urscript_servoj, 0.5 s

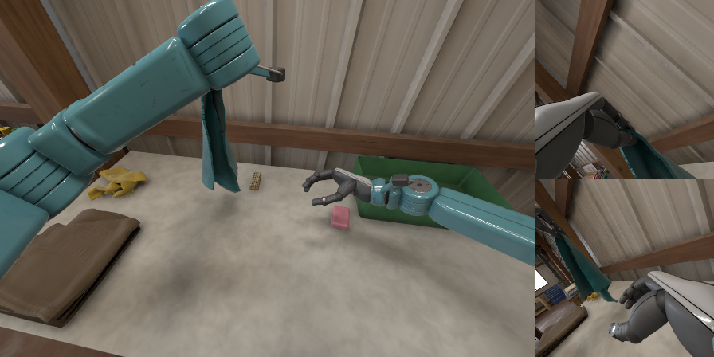R joints 51 61 -62 100 143 -26 -2, 497 -149 206, -17 94 -31, 98 18 0, 38, tips 15 20 124, 21 73 125, 4 73 125. L joints 93 10 -63 95 7 -109 64, 611 74 444, 57 23 -79, -76 -22 -62, 0, tips 14 -38 126, 21 -50 125, 5 -50 126. Torso joints 316. Base. Head -5 42. Camera 149 -7 578, 74 -6 -67, -9 -100 0
servoj([0.8948, 1.0654, -1.0751, 1.7495, 2.4974, -0.4593, -0.0367]) # right
rq_move(155) # right
set_thumb([0.015, 0.020, 0.124]) # right
set_index([0.021, 0.073, 0.125]) # right
set_middle([0.004, 0.073, 0.125]) # right
servoj([1.6314, 0.1687, -1.1000, 1.6650, 0.1178, -1.8972, 1.1110]) # left
rq_move(255) # left
set_thumb([0.014, -0.038, 0.126]) # left
set_index([0.021, -0.050, 0.125]) # left
set_middle([0.005, -0.050, 0.126]) # left
set_torso([0.316])
set_base([0.000, 0.000, 0.0000])
set_head([-0.0874, 0.7324])

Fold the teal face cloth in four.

servoj([0.9579, 1.0844, -1.2127, 1.8802, 2.4038, -0.1711, 0.1093]) # right
rq_move(156) # right
set_middle([0.004, 0.072, 0.125]) # right
set_thumb([0.017, -0.055, 0.120]) # left
set_index([0.021, -0.040, 0.122]) # left
set_middle([0.005, -0.045, 0.123]) # left
set_base([0.000, 0.000, -0.0001])
